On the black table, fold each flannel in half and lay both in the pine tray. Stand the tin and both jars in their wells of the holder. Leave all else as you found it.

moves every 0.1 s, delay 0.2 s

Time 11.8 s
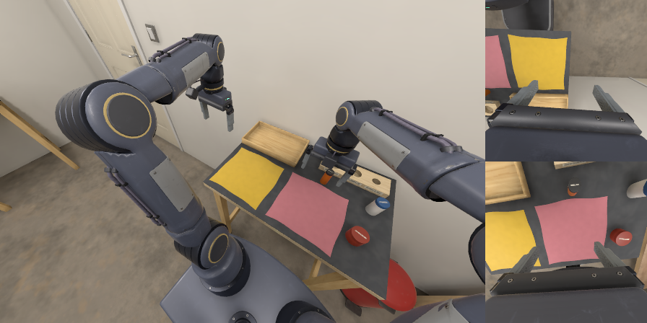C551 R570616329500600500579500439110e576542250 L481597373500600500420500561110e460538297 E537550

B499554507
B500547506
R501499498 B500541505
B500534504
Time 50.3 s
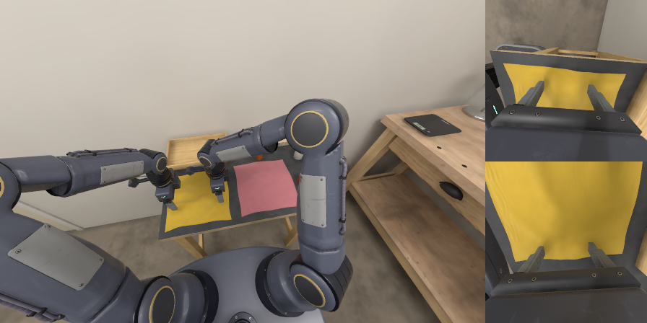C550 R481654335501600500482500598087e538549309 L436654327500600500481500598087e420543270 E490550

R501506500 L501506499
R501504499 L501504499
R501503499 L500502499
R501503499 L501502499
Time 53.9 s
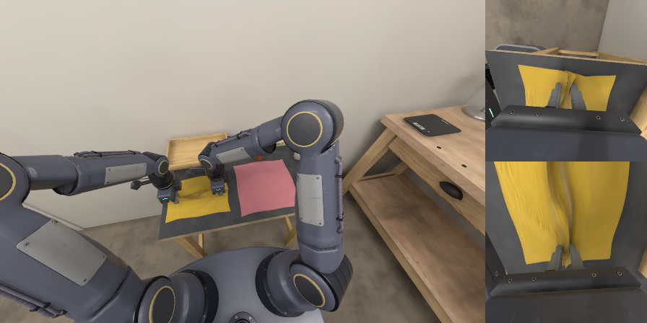C550 R480657336500600500481500598014e537551311 L436657327500600500480500598018e420544272 E490550

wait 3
R500500499 L500499499
hold
R500500499500500500503
L501500499
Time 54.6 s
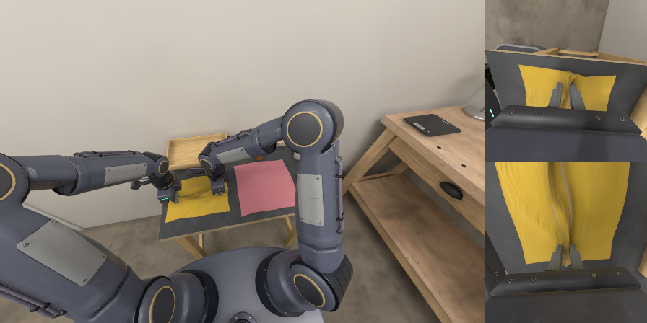C550 R480657336500600500481500598014e537551311 L436657326500600500480500598015e420544272 E490550

hold
hold
R501500499500500500497
hold
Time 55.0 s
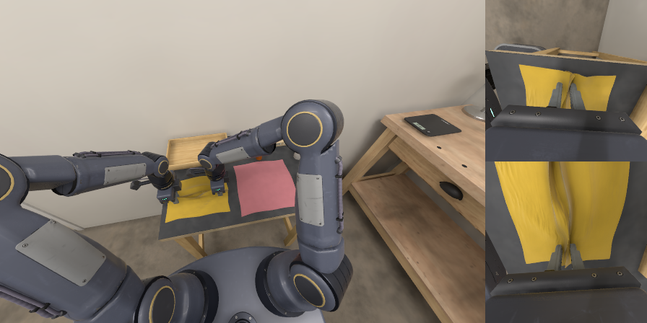C550 R480657335500600500481500598017e537551311 L436657326500600500480500598015e420544272 E490550

R501500500500500501496 L501500500500500500496
hold
R501500499500500500497
L500500499500500500497
R500500499500500500497
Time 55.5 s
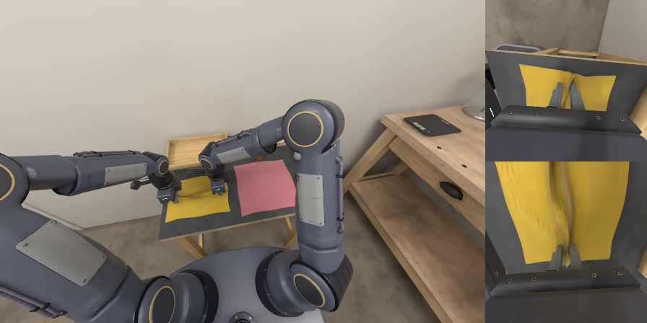C550 R480657335500600500481500598013e537550311 L436657326500600500480500598013e420544272 E490550

L501501499500500500497
R500500500500500500497 L501501499
L501501499500500500497
hold
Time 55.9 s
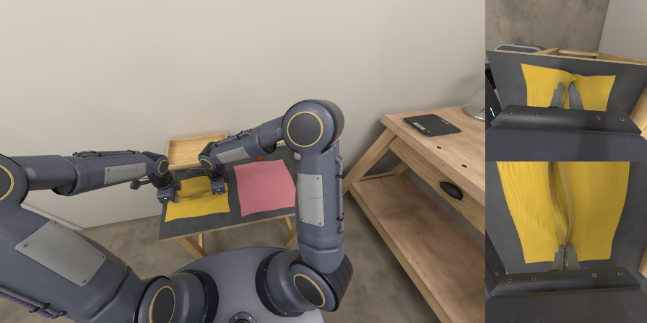C550 R480657335500600500481500598004e537551311 L436657326500600500480500598011e420544272 E490550

hold
R501497499 L501500499
R501492499501500500506 L501494499
R501483499 L501486499501500500497
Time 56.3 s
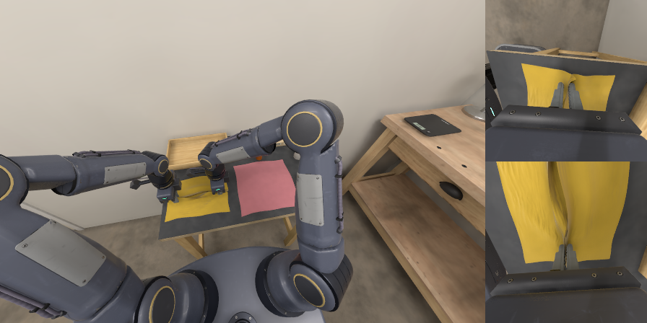C550 R480657336500600500481500598003e537551311 L436656326499600500480500598010e420544272 E490550

R501475499 L500476500
R501473499 L500474499500500500497
R501479499 L501479499
R501488499 L501487499
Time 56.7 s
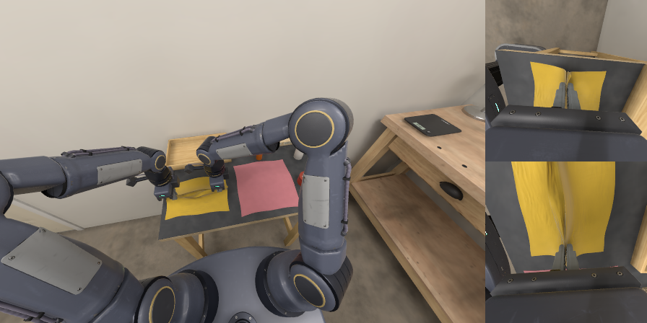C550 R480649335500600501481500598003e539548308 L436650326500600500480499598003e420543268 E490550

L501494499500500500506
R500498499
hold
hold
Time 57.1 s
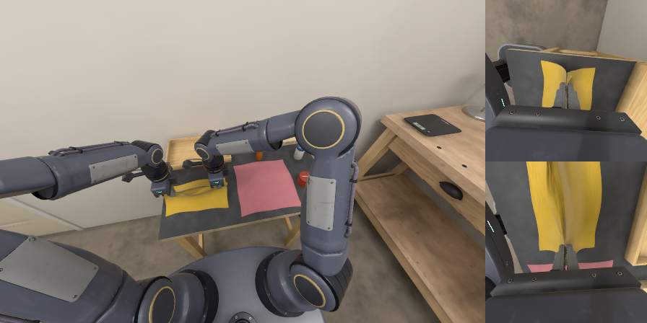C550 R480645335500600500481500598003e541547306 L436645326500600500480500598003e421541264 E490550

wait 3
R501494500 L500493500
R501486500 L501485500
R501474500500500501500 L501474500
R501466502501500501500 L500466503501500501500
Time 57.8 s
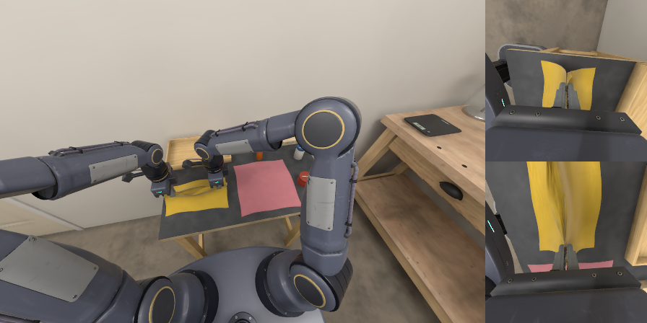C550 R480644335500600500481500598003e541547306 L436645326500600500480500598003e421541263 E490550

R500464513503500501500 L499464513504500501500
R497468525506500501500 L497468525506500501500
R495475539510500502500 L494475539509501502500
R493480548513500502500 L492479550512501503500
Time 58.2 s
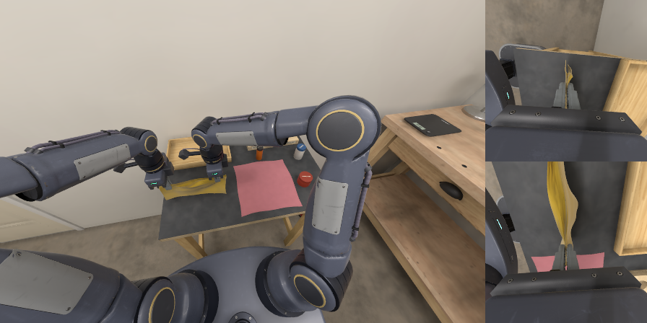C550 R480632338499600502481498598003e545544303 L436632329499600503480497598003e421540258 E490550

R492482554514500503500 L492482555514500503500
R492484554514500503500 L492484555515500503500
R492487555515501503500 L491487555515500503500
R491491556516501503500 L491491556516500503500
